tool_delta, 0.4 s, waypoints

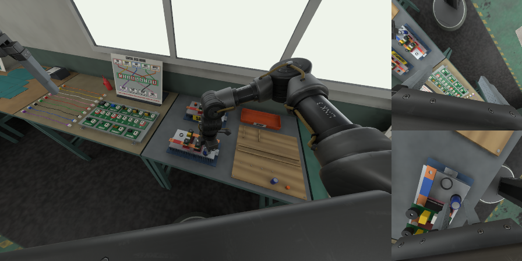R 58 601 347, 0 100 0, 35 1 -94, 33. L -366 171 227, 0 100 0, -94 0 -35, 110. Base. Camera 1533, 0 79 61, 100 0 0

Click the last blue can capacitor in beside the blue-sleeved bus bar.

R559554486499501477500 L500500500 B500500500
